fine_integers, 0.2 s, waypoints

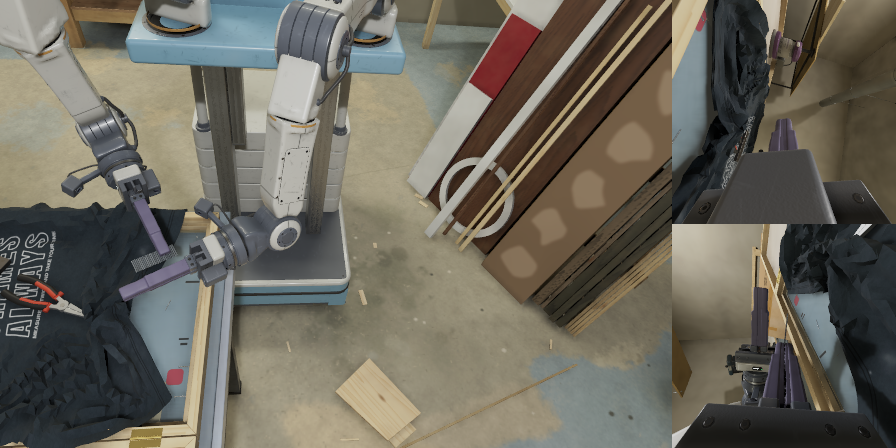R 729 -174 91, 81 47 -34, -30 -17 -94, 0. L 821 -201 114, 50 -87 0, 30 17 94, 0. Camera 1173 7 702, -63 13 -77, 9 99 10
72858,-17412,9148,-17171,9915,-6949,8,82128,-20124,11432,14227,6660,1336,0

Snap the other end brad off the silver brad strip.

72838,-17397,9152,-17184,9901,-6950,0,81865,-19893,11474,14237,6677,1344,315
